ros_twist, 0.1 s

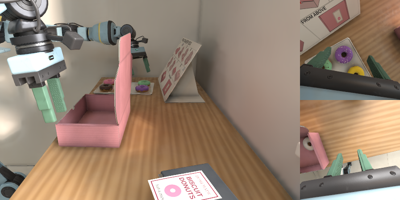R 529 -314 190, 14 -1 -99, -5 -100 0, 40. L 688 373 114, 29 -33 -90, -74 -67 1, 98. Base. Camera 714 -726 368, 2 94 -35, 100 -2 0

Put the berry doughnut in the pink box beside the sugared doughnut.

right_twist: {linear: {x: 0.000, y: 0.000, z: 0.000}, angular: {x: 0.00, y: 0.00, z: 0.00}}
right_gripper: {position: 0.040}
left_twist: {linear: {x: 0.016, y: 0.029, z: -0.139}, angular: {x: 0.00, y: 0.00, z: 0.00}}
left_gripper: {position: 0.098}
cmd_vel: {linear: {x: 0.000, y: 0.000}, angular: {z: 0.00}}
